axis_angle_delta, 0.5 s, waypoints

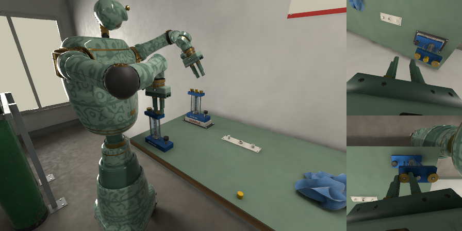R 331 -83 191, 0 -1 -100, -96 28 0, 24. L 492 199 321, 48 -1 -88, -75 50 -42, 30. Base. Camera 574 -763 467, -23 89 -39, 97 24 -1

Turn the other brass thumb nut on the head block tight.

right position: 0.1 0.0 0.1; rotation: 0.01 0.01 1.00 41.6; gripper: 3.9
left position: 0.0 0.0 0.0
